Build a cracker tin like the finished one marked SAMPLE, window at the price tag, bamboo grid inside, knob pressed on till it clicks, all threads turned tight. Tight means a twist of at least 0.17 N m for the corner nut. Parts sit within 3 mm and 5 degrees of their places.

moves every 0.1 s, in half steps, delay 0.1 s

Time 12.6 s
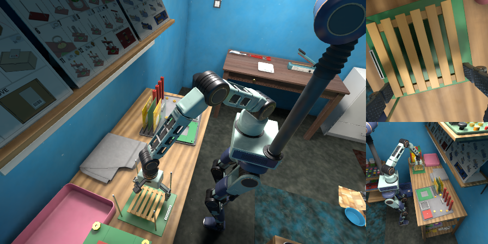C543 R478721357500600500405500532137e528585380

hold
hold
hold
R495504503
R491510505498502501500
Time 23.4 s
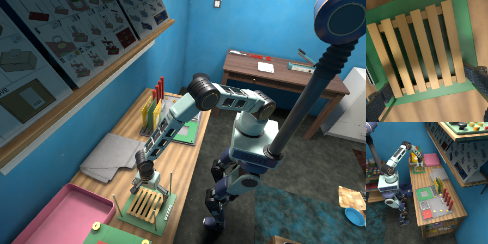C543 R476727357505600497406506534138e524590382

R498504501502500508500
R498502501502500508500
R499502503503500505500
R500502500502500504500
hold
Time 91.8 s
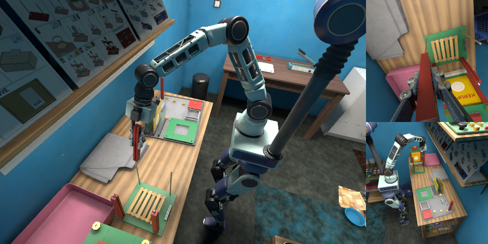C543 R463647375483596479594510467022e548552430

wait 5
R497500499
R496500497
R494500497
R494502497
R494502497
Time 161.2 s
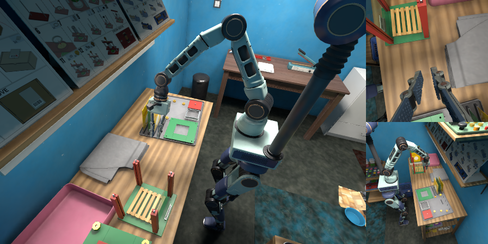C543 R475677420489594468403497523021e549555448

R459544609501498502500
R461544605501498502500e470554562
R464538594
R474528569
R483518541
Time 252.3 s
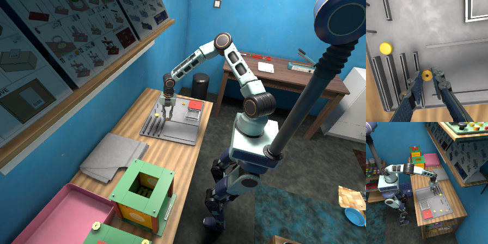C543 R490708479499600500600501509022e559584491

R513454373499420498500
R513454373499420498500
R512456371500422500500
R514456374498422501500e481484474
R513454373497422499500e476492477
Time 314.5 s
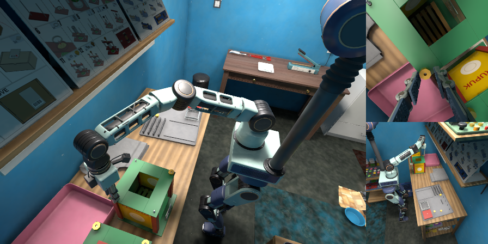C543 R445671331500600501573500431033e505600395

R501500506499606498500e505488509
R503500501499606498500
R502500499499608498500e504486500
R502500499501610497500
R503500496501610497500e503492494
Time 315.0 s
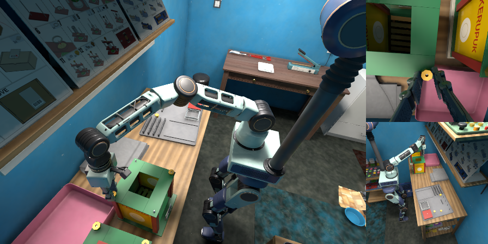C543 R445671333500600500481500402024e507596395

R503500496499608498500
R503500496499608498500
R503500496501608497500e506488490
R502500495501608497500
R502500495499608498500
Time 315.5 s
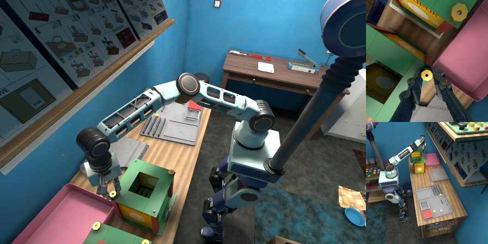C543 R446671333500600500406500466024e508593394

R502500495499608498500e504490491
R500500496499592498510
R500500496499514498509
R501500497500430500500
R500502500498392501500e491518512
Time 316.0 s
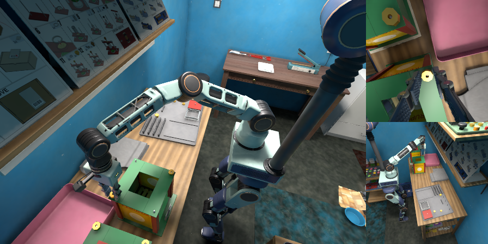C543 R446671332500600500402500520033e509591392

R498502501499384503500
R498500501499384503500
R500500500501384502500e493518508
R501500502501386502500
R498500501498386501500
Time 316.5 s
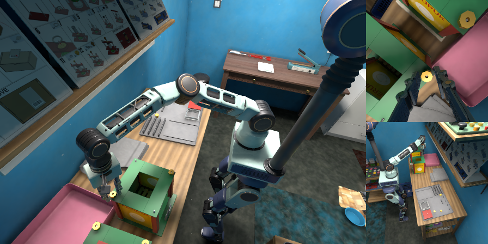C543 R446671332500600500437500422033e507596395

R500500500498386501500e495516507
R500500500499386503500
R500500500501384502500e496516505
R500500500501384502500
R500502500499384503500
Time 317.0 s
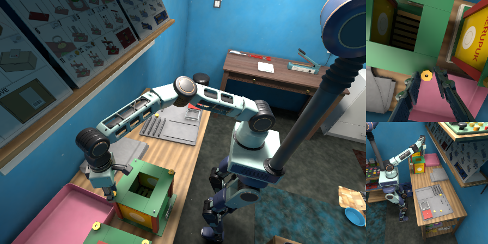C543 R446671332500600500540500408033e505599396

R501500502499386503500e495514507
R501500502499386503500
R500500500499384503500
R500500500501384502500e497514499
R500500500501386502500
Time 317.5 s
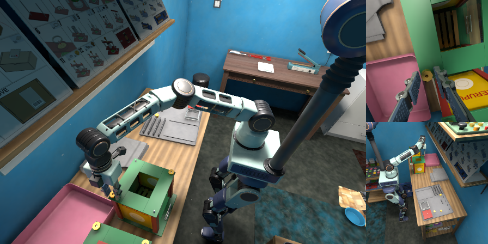C543 R446671332500600500600500493033e504603398

R499502498499386503500
R498500501499384503500e496514505
R500500500499384503500
R500500500499384503500
R500500500499386503500e497508499
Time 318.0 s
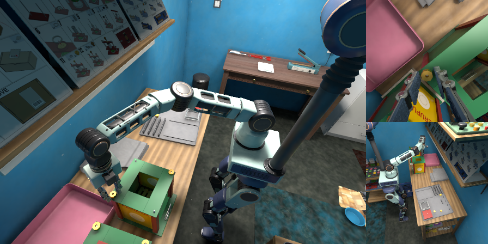C543 R446671332500600500552500586033e504605399

R500500500501386502500
R500500500501384502500e497512499
R500498500499402503477
R501502502500482500500
R500500500499568498500e500498500
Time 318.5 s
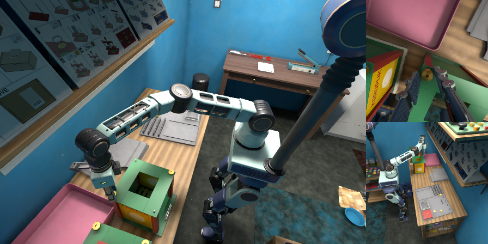C543 R446671332500600500461500592029e503607398

R499500498501608497500
R499500498501616497500
R500500500502614499500e502490499
R500500500502616499500
R500500500501616497500e503490496
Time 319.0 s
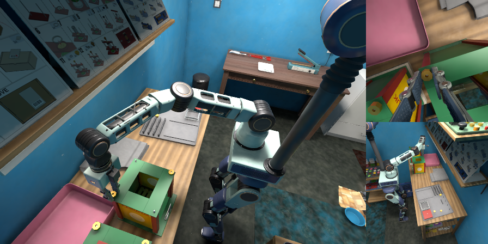C543 R446671332500600500556500583024e504605398

R500500500501616497500
R500500500501616497500e502492495
R500500500501614497500
R500500500500616496500e501494493
R500500500500616496500
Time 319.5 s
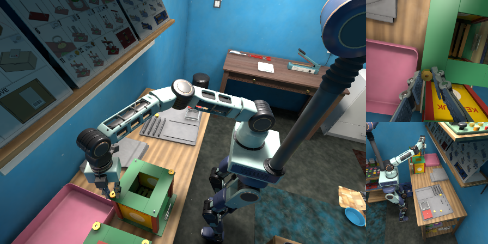C543 R446671332499600500599501488024e505602398

R500500500500616496500
R500498500501616497500e501494493
R500498500501614497500
R502498499500614496500
R501498497499616498500
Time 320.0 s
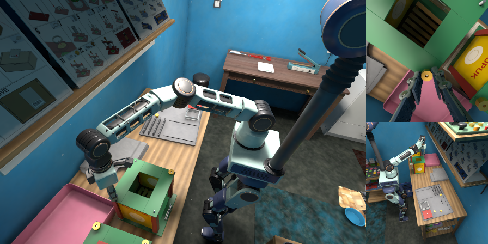C543 R446671332500600500535500406024e506599396

R501498497499616498500e504486495
R501498497499616498500
R501498497499616498500e503490496
R501498497499616498500
R501498497501616497500
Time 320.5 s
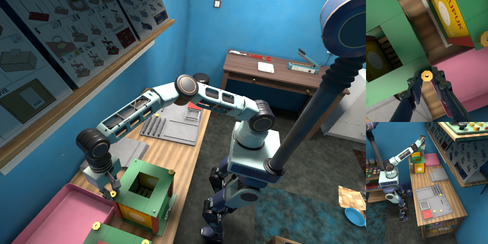C543 R446671333500600500433500426024e507595395

R501500497501616497500e506488490
R501498497501614497500
R500498496499614498500
R500498496499608498500e506486490
R500498496499566498500
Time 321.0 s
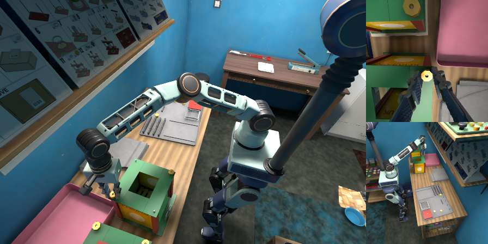C543 R446671333500600500403500525024e509591392

R500498496500522500500
R500498496500504500500
hold
R500500500
hold
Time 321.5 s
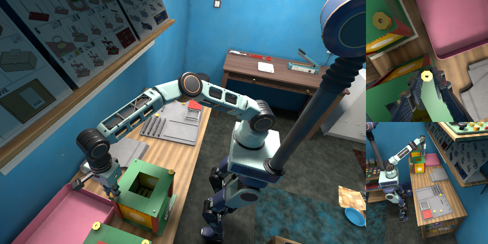C543 R446671333500600501410500544024e509590392

hold
hold
R501500497498450501510
R500498496498402501500
R500498496498386501500e491520509
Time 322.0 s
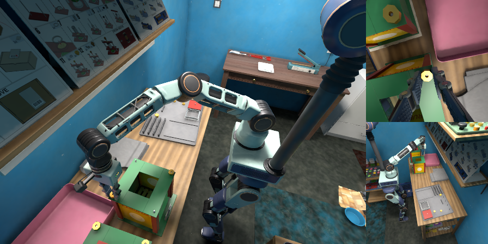C543 R446671332500600500400500509032e509591393

R498500501499386503500
R497502504499386503500
R501500502501384502500e493518508
R502500499501384502500
R500500500499386503500
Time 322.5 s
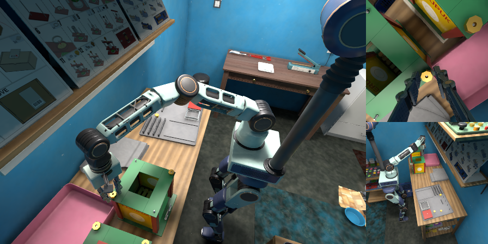C543 R446671332500600500446500416034e507596395

R499500503499384503500e496512509
R499500503499384503500
R500502500501386502500e496516505
R502500499501386502500
R500500500498386501500
